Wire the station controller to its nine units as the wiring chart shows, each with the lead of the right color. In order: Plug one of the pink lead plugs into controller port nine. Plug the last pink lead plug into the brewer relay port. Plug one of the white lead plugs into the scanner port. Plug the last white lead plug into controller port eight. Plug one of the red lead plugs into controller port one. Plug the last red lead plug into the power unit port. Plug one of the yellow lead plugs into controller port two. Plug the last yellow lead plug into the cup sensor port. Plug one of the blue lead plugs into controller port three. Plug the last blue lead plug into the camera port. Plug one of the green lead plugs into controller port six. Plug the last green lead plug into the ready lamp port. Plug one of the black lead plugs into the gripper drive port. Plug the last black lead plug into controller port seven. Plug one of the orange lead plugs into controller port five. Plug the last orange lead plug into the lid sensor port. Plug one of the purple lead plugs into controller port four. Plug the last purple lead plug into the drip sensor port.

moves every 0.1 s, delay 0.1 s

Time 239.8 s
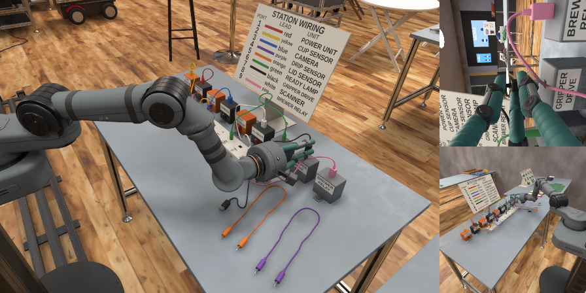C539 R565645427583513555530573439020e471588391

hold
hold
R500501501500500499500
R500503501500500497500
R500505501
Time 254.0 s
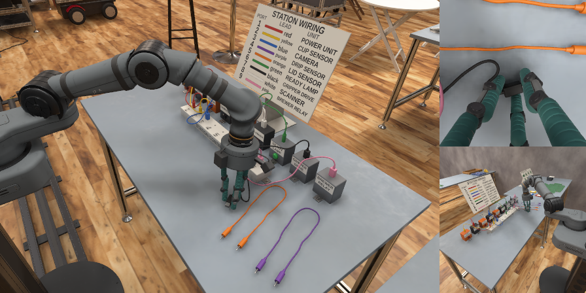C539 R509673400493599490511490401039e461576412

R500489500500498500506
R498483500500493500500
R495479501501486501500
R492481502501478502500
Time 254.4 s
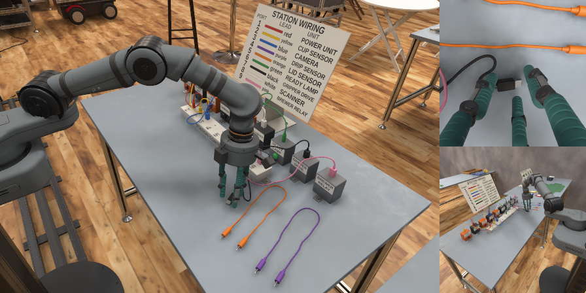C539 R509669400494599489516491402045e460573413

R490485502501472503500
R490488503502469504500
R490489503502469504500
R490491503501472503500
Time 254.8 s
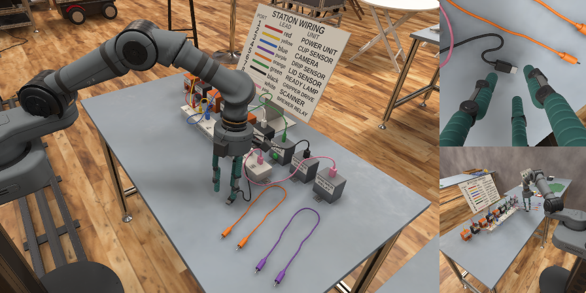C539 R504661402494599489557494418046e455563414

R491492503501475502500
R493494503501481502500
R495496502501486502500
hold
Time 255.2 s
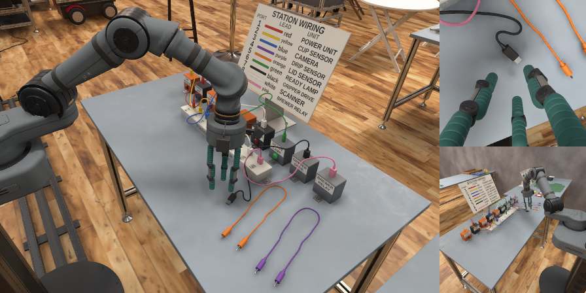C539 R501658403496599488580496440046e452559415

R499499500500498501500
hold
hold
hold
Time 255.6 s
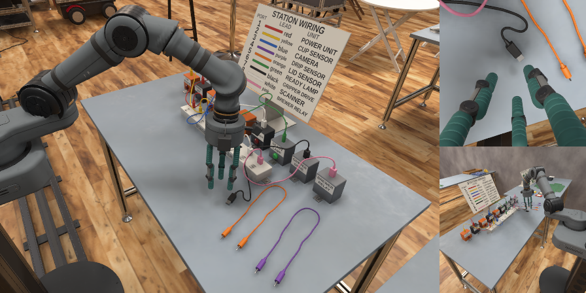C539 R500658403495599488584498446046e452559415

hold
R508506503500505500490
R515513506500509500500
R519518507500511500500
R520520508500512499500
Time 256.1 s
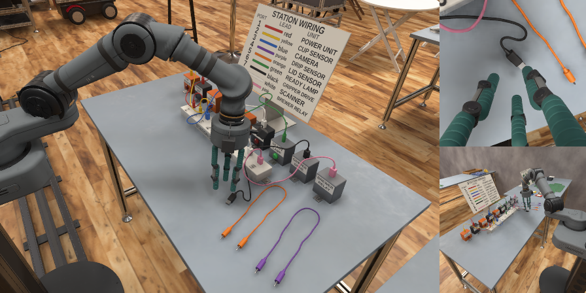C539 R505661405493599489579498439037e455563415

R514521505501510499500
R508522502501506499500
R504519500
R501514500500500499497
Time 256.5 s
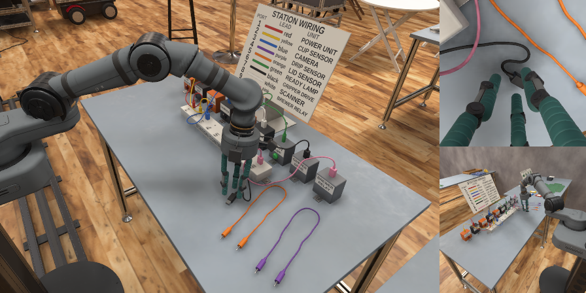C539 R510670406492599490571499429036e462573414

hold
R499502500
R500501499
R500502499500500500467
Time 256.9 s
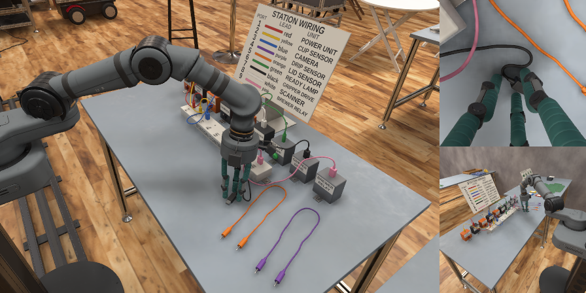C539 R510673406493599490571498429033e462575415

hold
R500502499
hold
hold
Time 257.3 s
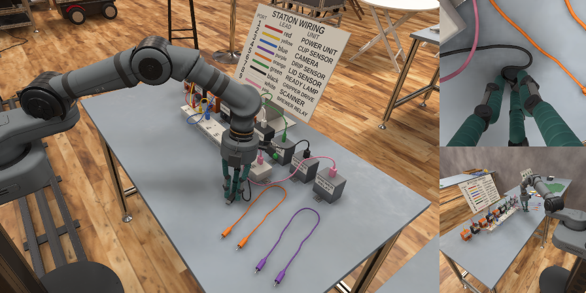C539 R510673406493599490571498429021e462575415

hold
hold
hold
hold
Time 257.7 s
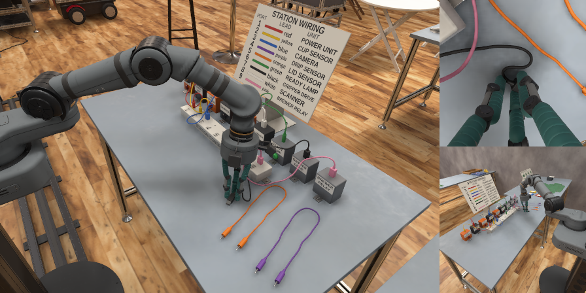C539 R510673406493599490571498429020e462575415

hold
R496490500
R492478501502501498500
R490470507508503494500
R489469512515504490500
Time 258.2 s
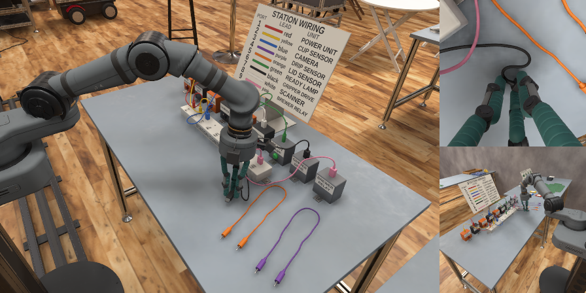C539 R508669406494599491570498429020e459570415

R492473515519505488500
R494478516520506487500
R496482516521506486500
R497483516521506486500
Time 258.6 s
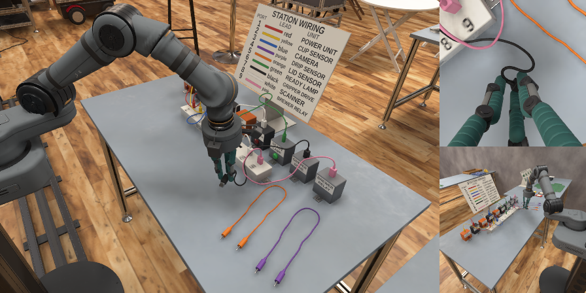C539 R505658412512598516565504424020e446556411

R498484515521506486500
R498485516520506485500
R499486516520506485500
R498486517520506485500
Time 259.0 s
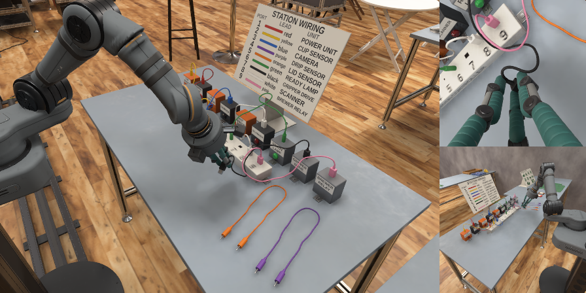C539 R503651419535584541560513421020e435551406

R497488518520507485500
R497490520519508484500
R496492522518509484500
R495495524517509483500
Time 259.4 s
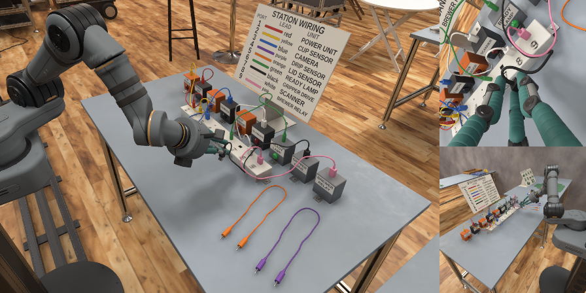C539 R502645428560556558555523420020e427558402

R497500527516510483500
R501506529515511484500
R512513533511510488500
R524518535507507492500
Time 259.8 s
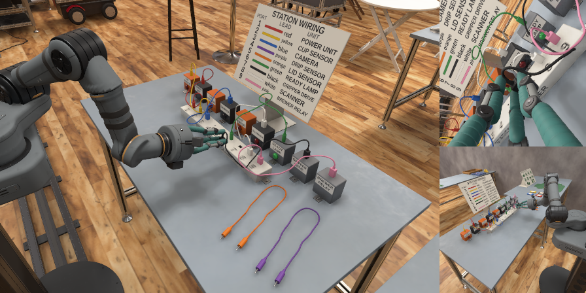C539 R501646440578526557550530418020e428574407

R529518531503504496500
R528515524e514522523
R523509516
R516505512
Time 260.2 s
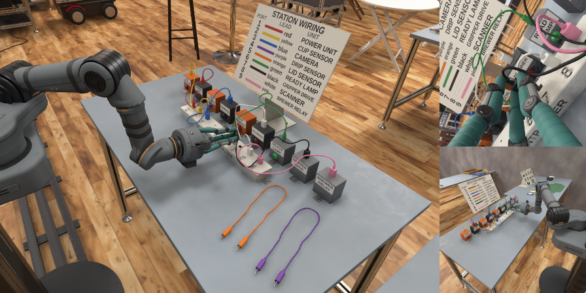C539 R512652451582518554547531417020e433583415

R509503506
hold
hold
hold
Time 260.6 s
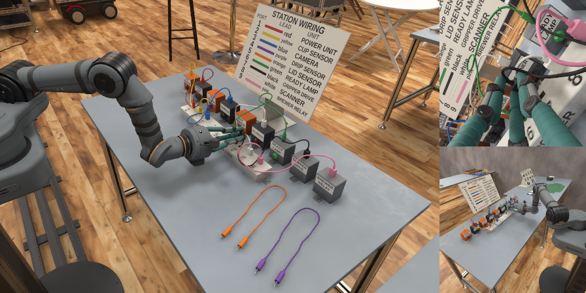C539 R516654455582519554547530417020e436585419

R501500500
hold
hold
hold
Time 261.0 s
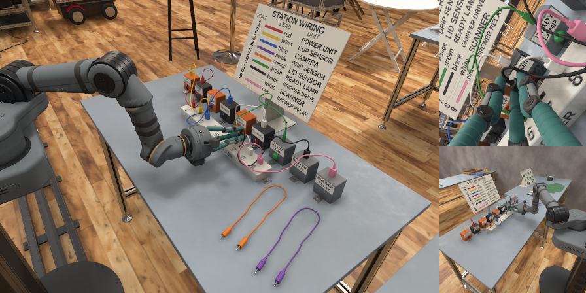C539 R516654454582519554547530417020e436585419

hold
hold
R500503501501500500500
R500506501
R500507501
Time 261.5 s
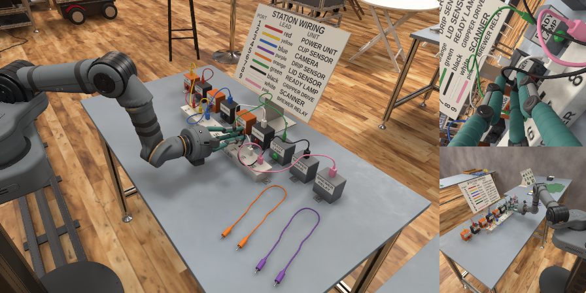C539 R516655455582518554547531417020e436587419

R500508501
R500508500
R500509499
hold
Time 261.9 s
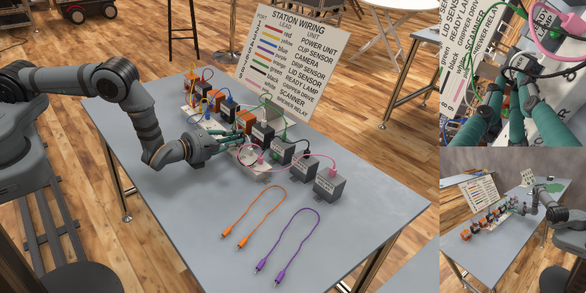C539 R517658455582518554547531417020e437589419

R500504501
hold
hold
hold
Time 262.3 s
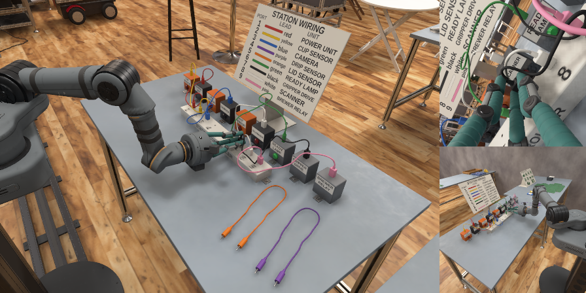C539 R516659454582518554547531417020e437590418

hold
R500507502
R500511502500499502500
R500513502500499503500
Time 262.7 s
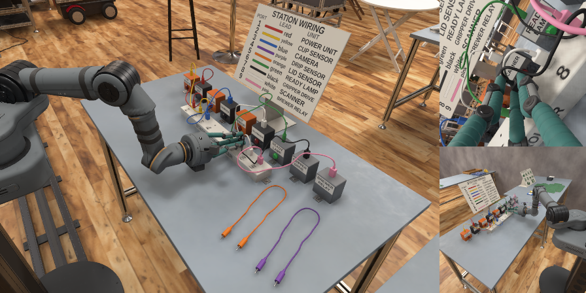C539 R517660454582518554547531418020e437591418

R500515502500498503500
R500516502499499502500
R499513502498501501500
R500513503496502502500
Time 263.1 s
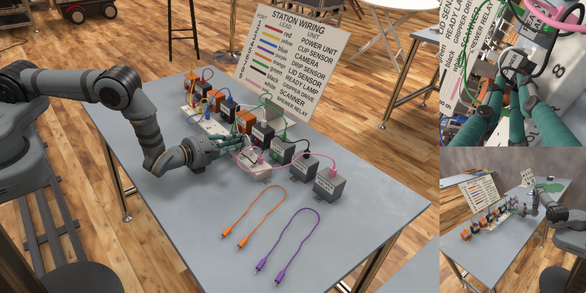C539 R517661454582517555548532418020e439593417

R500512503497502503500
R500506502499500503500
R500500501501499502500
R500499501502499501500
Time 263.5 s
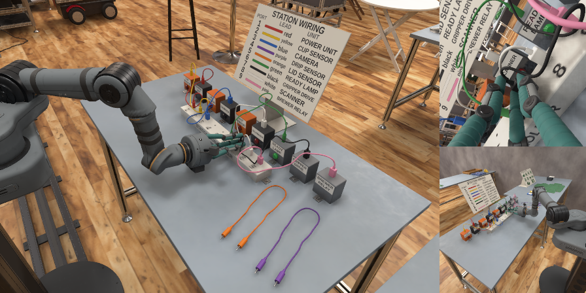C539 R517661455583519553547530417020e438592419

hold
hold
R500499501500499500513
hold
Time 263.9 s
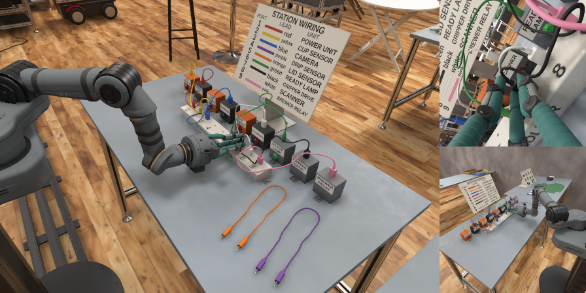C539 R517661454582519554547531417021e438592418

hold
hold
R498500499
R490497493
